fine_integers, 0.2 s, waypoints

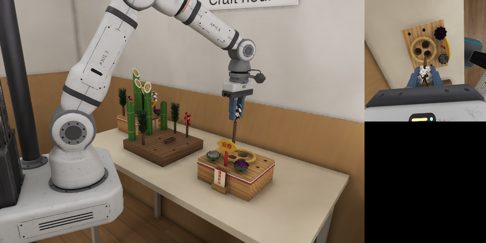R 588 -8 239, -1 0 -100, -95 -30 1, 27. Base. Camera 70 -748 507, 37 87 -31, 92 -39 1
58824,-771,23853,25266,-18556,-179,2746,0,0,0

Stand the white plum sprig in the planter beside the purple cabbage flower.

60274,-6252,23872,25129,-18759,-200,2587,7,0,6
